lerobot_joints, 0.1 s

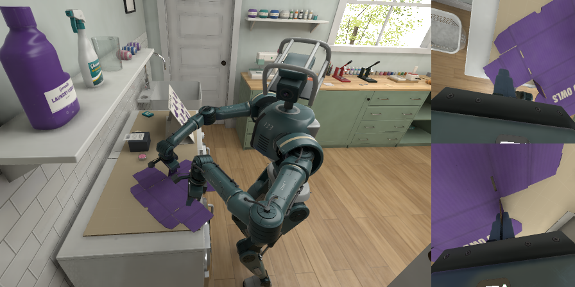R joints 83 1 -98 52 79 -98 11, 547 -73 905, -5 -37 -93, 65 -71 25, 2. L joints 88 56 -91 119 74 -81 65, 448 216 977, 26 0 -96, 1 -100 1, 0. Torso joints 419. Base. Camera 415 829 1671, -9 -83 -55, -100 8 4
{"right_j1.pos": 83.2, "right_j2.pos": 0.8, "right_j3.pos": -98.4, "right_j4.pos": 51.8, "right_j5.pos": 78.6, "right_j6.pos": -98.1, "right_j7.pos": 11.4, "right_grip.pos": 2, "left_j1.pos": 88.2, "left_j2.pos": 56.1, "left_j3.pos": -90.9, "left_j4.pos": 119.1, "left_j5.pos": 74.3, "left_j6.pos": -81.3, "left_j7.pos": 65.0, "left_grip.pos": 0, "t1.pos": 418.8, "forward.pos": 0.0, "left.pos": 0.0, "turn_left.pos": 0.0}

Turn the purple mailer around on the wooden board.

{"right_j1.pos": 84.5, "right_j2.pos": -1.7, "right_j3.pos": -102.9, "right_j4.pos": 54.2, "right_j5.pos": 74.4, "right_j6.pos": -93.5, "right_j7.pos": 5.1, "right_grip.pos": 0, "left_j1.pos": 88.1, "left_j2.pos": 56.1, "left_j3.pos": -90.9, "left_j4.pos": 119.0, "left_j5.pos": 74.3, "left_j6.pos": -81.2, "left_j7.pos": 64.9, "left_grip.pos": 0, "t1.pos": 418.9, "forward.pos": -0.1, "left.pos": -0.2, "turn_left.pos": 0.0}
